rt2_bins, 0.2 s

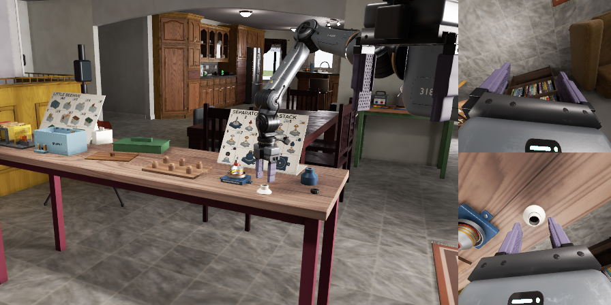R 149 -595 61, 0 0 -100, 0 100 0, 53. L 624 150 436, 0 0 -100, 0 100 0, 94. Base. Camera 1077 401 487, -59 -77 -24, -80 60 2

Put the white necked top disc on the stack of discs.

0 128 128 128 128 128 128 118 128 128 128 128 128 128 0 128 128 128
